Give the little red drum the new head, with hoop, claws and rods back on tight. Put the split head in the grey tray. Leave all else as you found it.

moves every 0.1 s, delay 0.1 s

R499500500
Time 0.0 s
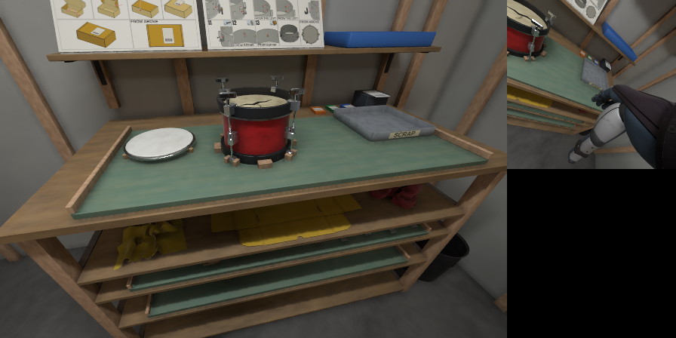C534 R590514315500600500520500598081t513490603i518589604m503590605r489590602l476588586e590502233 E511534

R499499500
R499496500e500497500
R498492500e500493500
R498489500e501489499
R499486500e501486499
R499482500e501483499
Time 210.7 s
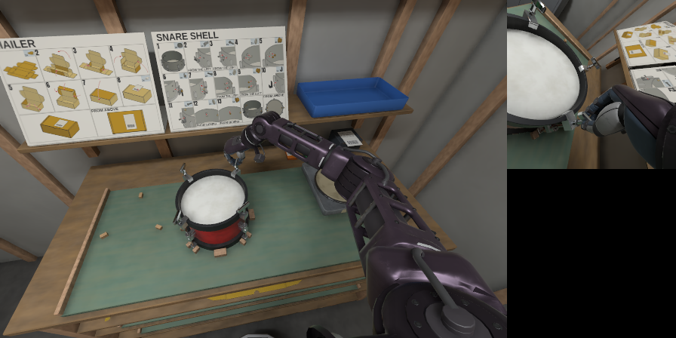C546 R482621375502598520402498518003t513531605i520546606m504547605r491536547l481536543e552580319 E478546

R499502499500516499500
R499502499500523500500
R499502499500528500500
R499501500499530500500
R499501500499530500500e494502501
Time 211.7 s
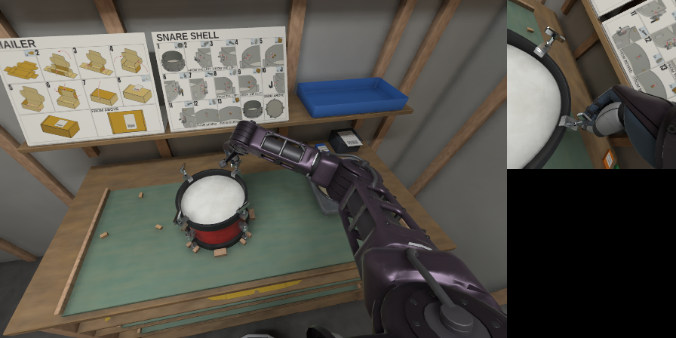C546 R482621375515598511443500582003t513531605i520546606m505547605r491536547l481536543e549583319 E478546

hold
hold
hold
R499499499
R500499499500497500500t503518493i498490496m500494497
R500499499500487500500t502516494i498491496
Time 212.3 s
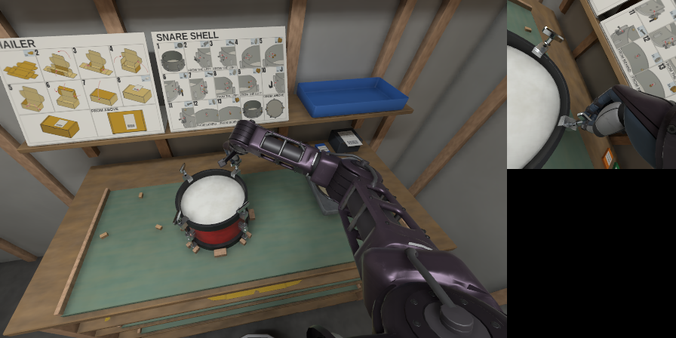C546 R482620375515598511443500582003t513531605i520546606m505547605r491536547l481536543e548583319 E478546

R500498498500477500500t502515495i498492497m500495498
R501498498500470500500t502514495m500495498
R501498498500467500500t502513495m500496498
R500498498500466501500t502513496i499492497
R500498499500469501500t502512496
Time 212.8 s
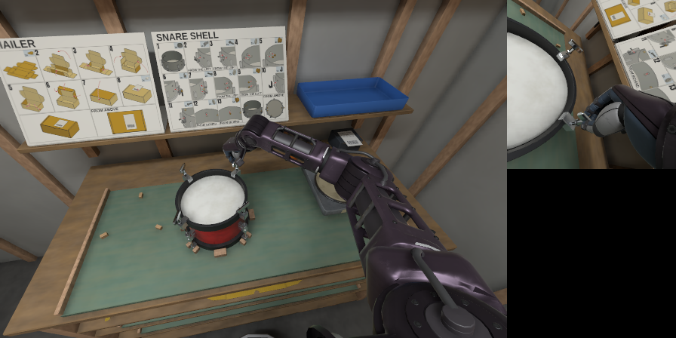C546 R483620375510598516416500554004t513531605i520546606m505548605r491536547l481536543e553580318 E478546

R500498499501475501500
R500498498501482500500i498493497
R500498498500491500500
hold
Ri498493498
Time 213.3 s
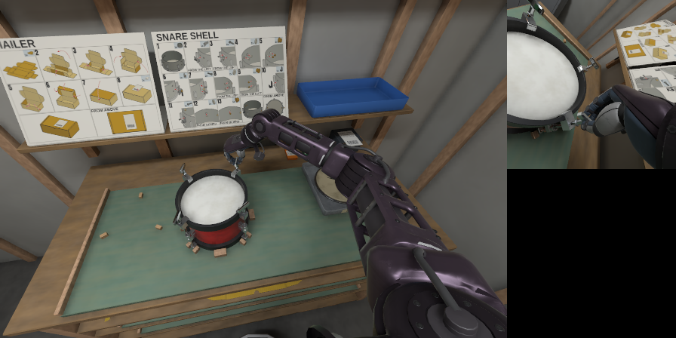C546 R483620375502598518402499518004t513531605i521546606m506548605r491536547l481536543e552579319 E478546

hold
hold
R499501496505500501500
R499501494511500503500
R500501493511500503500
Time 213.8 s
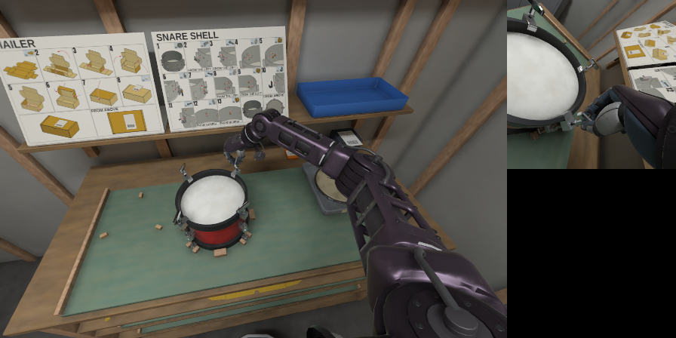C546 R482620375502598520402498518004t513531605i520546606m506548605r491536547l481536543e553579318 E478546

hold
R499500498
hold
hold
hold
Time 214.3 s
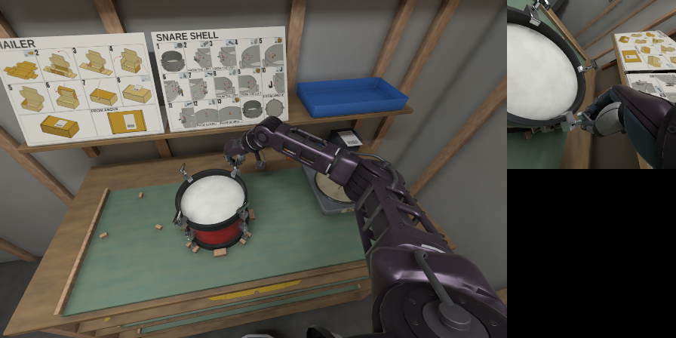C546 R482620374499596530402494518004t513531605i520546606m506548605r491536547l481536543e557581317 E478546

R500499499500500501500
R500500499500500502500
R500501499499500502500
R500501499
R499502498
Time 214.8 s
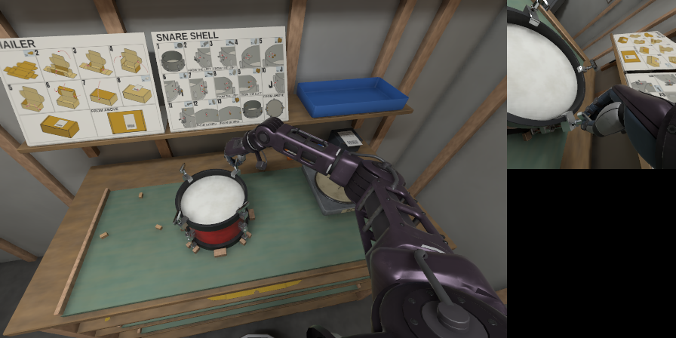C546 R482620374497596529402492518004t513531605i520546606m506548605r491536547l481536543e557582316 E478546

R499502498
hold
hold
hold
R499500500499500499500t502517494i498491496m499494497
R499499502497500497500t502520492i497489496m499492497
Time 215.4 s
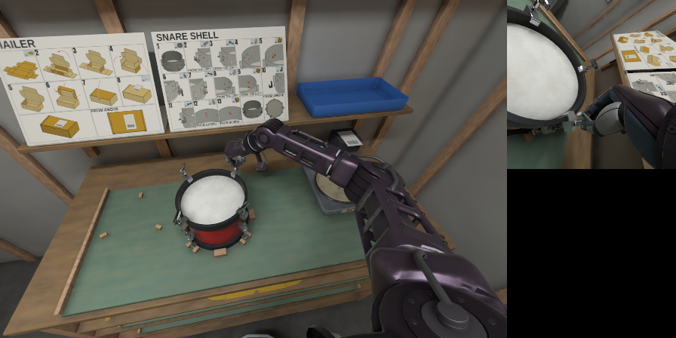C546 R483621374497596528402492518004t513531605i520546606m506548605r491536547l481536543e557582316 E478546

R498498503496500497500t502521491i497489495
R498498502496500497500m500492496
R498499501497500498500
R499499501499502499500
R499499501500509500500
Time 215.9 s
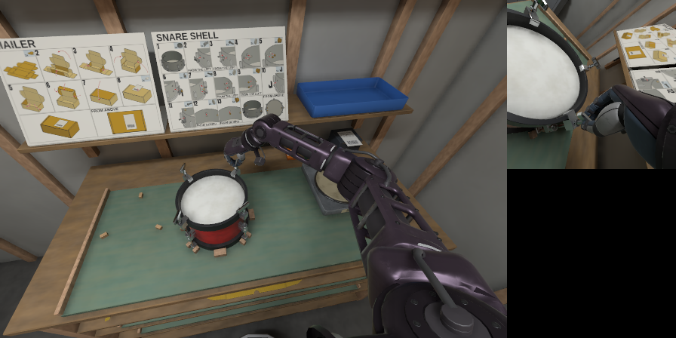C546 R482622375501597522402497518003t513531605i520545606m506547605r491536547l481536543e553581318 E478546

R499499500500517500500
R499499500499525500500
R499499500498529500500e499499501
R499499500498530500500
R499499500499530500500
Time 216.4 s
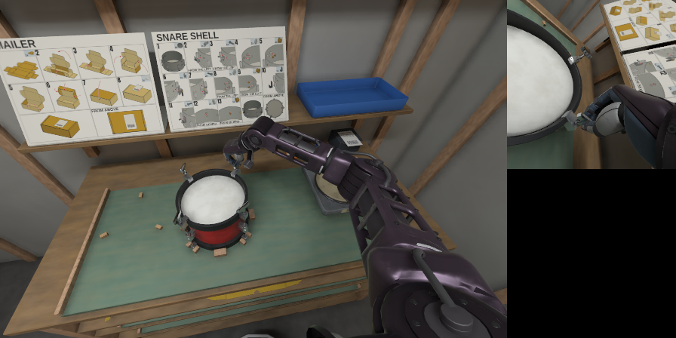C546 R483622375508598519412498547003t512531605i520545606m506548605r491536547l481536543e554581318 E478546

R499499500499530500500
R499498500499528500500
R499496500499518500500t504520492i498490496
R499494499
hold
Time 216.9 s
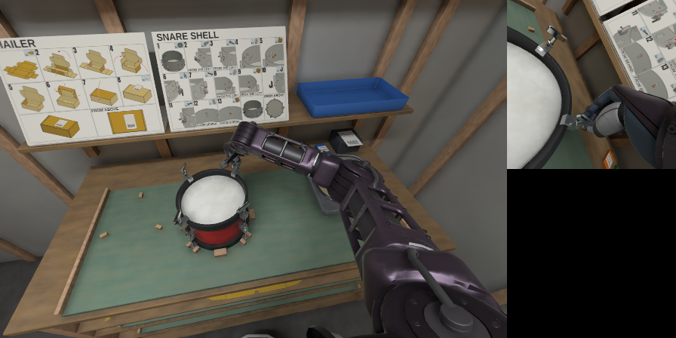C546 R483621375515598511442500582003t512531605i520545606m506548605r491536547l481536543e549583318 E478546

hold
hold
Rt502511496i499495498m499496498
Rt500499500i500499500m500499500
R500496499500501500500t500498500i500502500m500502500
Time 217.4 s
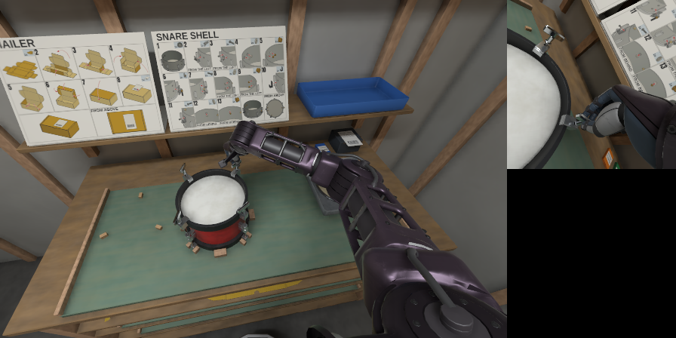C546 R483621375515598511443500582004t513530605i521545606m506548605r491536547l481536543e549583318 E478546

Rt500496500i500504500m500504500
Rt500494499i499509499m500507499r500500501l500500501
Rt500496499r501497503l501498504
Rt500498500i499505500m499502500r500499504l500499503
Ri500501500r500498504l501498504
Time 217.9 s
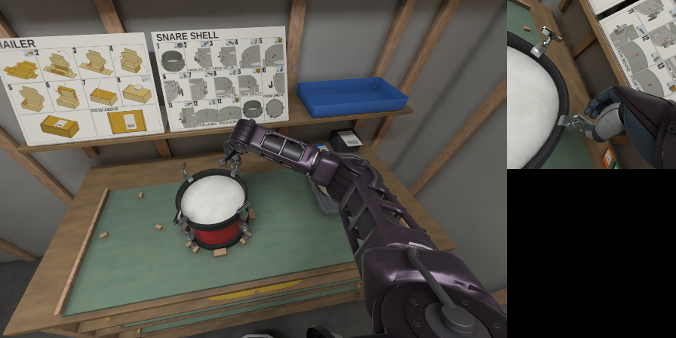C546 R483620375515598511444500583018t513524604i520554605m506555605r492534549l482534545e548582319 E478546

Rt500501500r500500505l500499503
Rm500499500
R499493498l501499502
R499481498r500500502l501500501
R492475497501495500500e501481507
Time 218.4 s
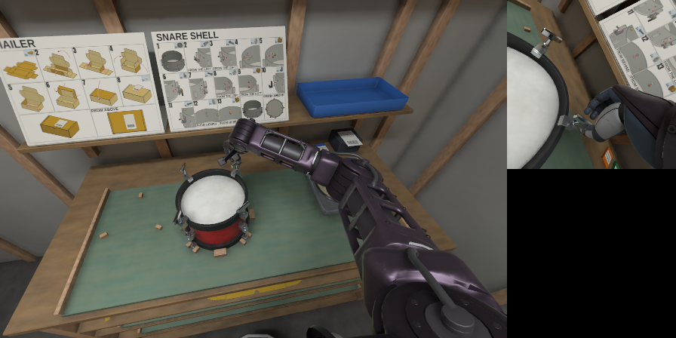C546 R483619375515598511444500583017t513525604i520554605m505554605r492534555l482533549e548582319 E478546

R479479494501486499500l500500501e495480508
R465486492502478499500e486487507
R454493489502471499500
R449496488502467499500
R447497488503466499500
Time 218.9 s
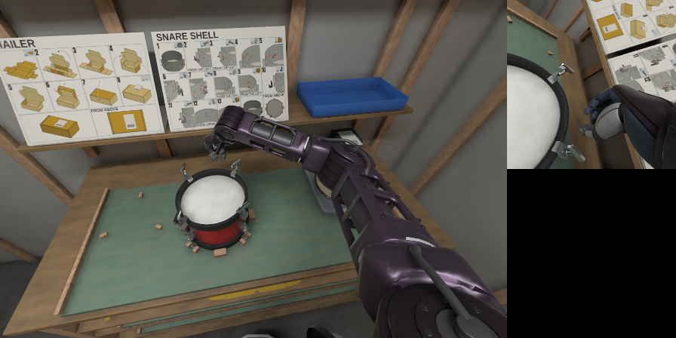C546 R468611372512598518419499559016t513525604i520554605m505554605r492534556l482533550e543575322 E478546

R448497488503467499500
R452497489503468499500
R459498490502472499500
R468498492502479500500
R479498494502487500500
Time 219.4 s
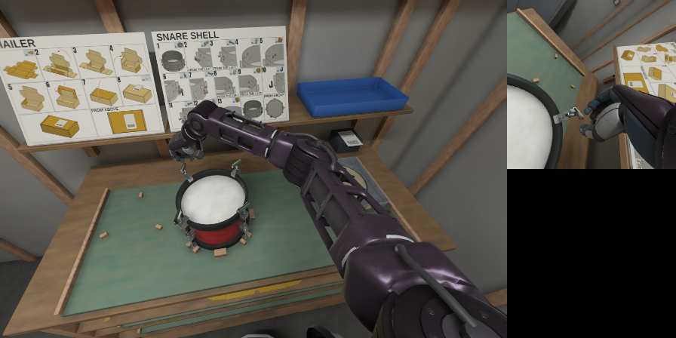C546 R444610368502597525400500509016t513525604i520554605m505554605r492534556l482533550e525573323 E478546

R491498497501494500500
hold
hold
hold
R498508502497500499500
